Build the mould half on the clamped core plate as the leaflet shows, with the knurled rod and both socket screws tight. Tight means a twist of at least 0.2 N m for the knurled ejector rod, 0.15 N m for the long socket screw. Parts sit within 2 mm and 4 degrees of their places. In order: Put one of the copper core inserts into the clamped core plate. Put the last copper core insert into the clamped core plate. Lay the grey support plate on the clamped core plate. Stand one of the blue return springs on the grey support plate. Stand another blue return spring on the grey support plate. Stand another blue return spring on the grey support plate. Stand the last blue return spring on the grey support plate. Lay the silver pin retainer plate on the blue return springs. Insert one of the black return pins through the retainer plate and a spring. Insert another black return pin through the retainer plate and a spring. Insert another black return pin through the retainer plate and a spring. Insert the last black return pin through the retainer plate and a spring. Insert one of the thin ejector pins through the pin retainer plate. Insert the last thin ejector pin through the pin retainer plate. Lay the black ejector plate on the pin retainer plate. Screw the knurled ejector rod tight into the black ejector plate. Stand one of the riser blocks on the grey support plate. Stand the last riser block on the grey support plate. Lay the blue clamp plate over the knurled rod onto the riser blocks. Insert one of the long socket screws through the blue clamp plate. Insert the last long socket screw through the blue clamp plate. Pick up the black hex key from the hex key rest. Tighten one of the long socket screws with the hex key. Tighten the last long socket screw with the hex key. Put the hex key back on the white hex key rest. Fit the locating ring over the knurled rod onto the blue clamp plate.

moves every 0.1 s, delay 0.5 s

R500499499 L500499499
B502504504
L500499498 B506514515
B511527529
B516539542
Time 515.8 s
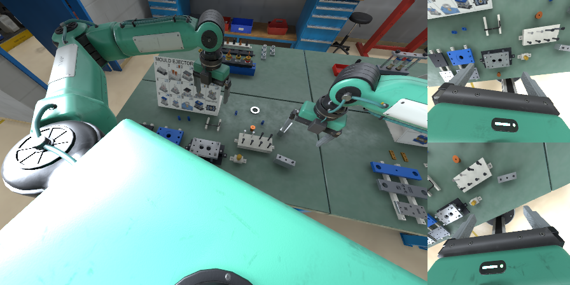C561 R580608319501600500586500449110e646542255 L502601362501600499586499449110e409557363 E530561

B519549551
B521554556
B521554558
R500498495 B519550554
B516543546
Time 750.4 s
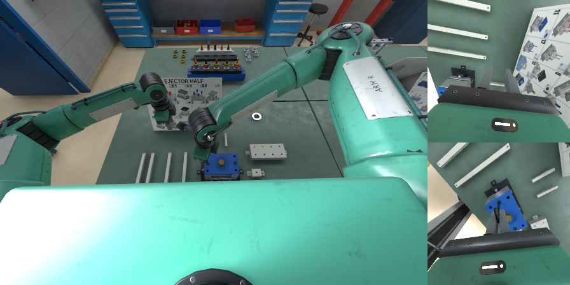C561 R496634312500600500534500594006e579549341 L453638354501600501499499600030e373586306 E498561

R501504499500504500500
R502503499500505500500
R501502499500506500500e500500500
R501501499500519500500
R501500499500539500500
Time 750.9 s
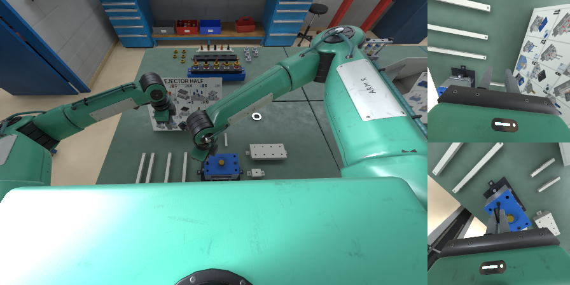C561 R496637312503600500546499589006e577551342 L453638354501600501499499600030e373586306 E498561

R502500499500552501500
R502500499500555501500
R501500499499556501500
R501500499499556501500e510511498
R501500499500557500500
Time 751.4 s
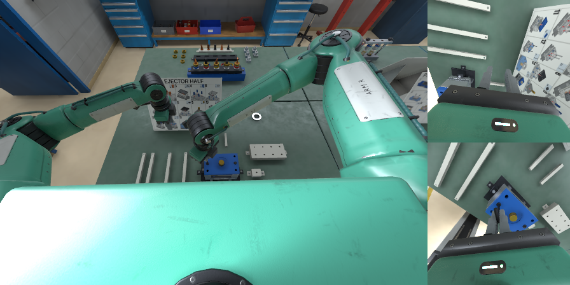C561 R496639312503600499566499575006e577553342 L453638354501600501499499600030e373586306 E498561

R501500499500557500500
R501500499500557501500
R501500499500557501500
R501500499500556501500
R501500499500556501500
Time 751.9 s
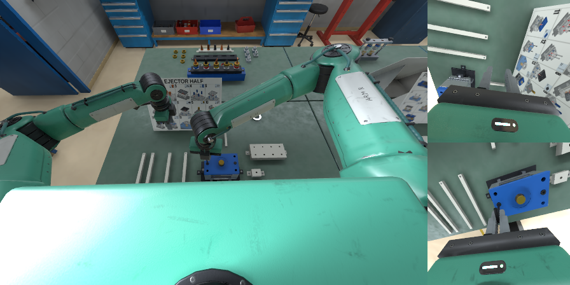C561 R496639312499600498598500479006e581560341 L453638354501600501499499600030e373586306 E498561

R500500499500557501500e504514497
R500500499500557500500
R500500499500556500500
R500500499500556501500
R500500499501556501500
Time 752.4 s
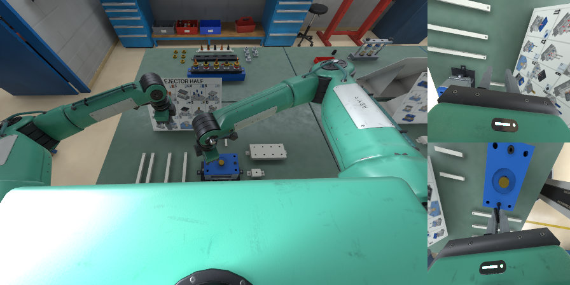C561 R497639312497600500528501404006e585569339 L453638354501600501499499600030e373586306 E498561

R500500499501557501500
R500500499500557501500
R500500500500556501500e498519493
R500500500500556500500
R500500500500556500500
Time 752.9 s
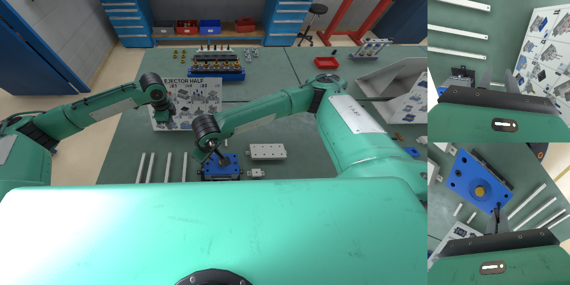C561 R497639312498600503429501430006e586578337 L453637354501600501499499600030e373586306 E498561

R500500500501544500500
R500500500501521501500
hold
L501499499
R501499500501500500500
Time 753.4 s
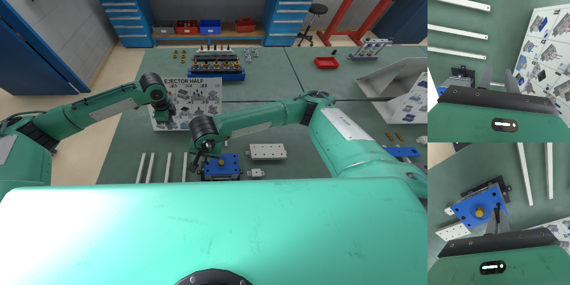C561 R496639312501600503405500530006e585590334 L453638354501600501499499600030e373586306 E498561

hold
hold
R501496499501497500500
R501493499501492500500
R501493499501474500500
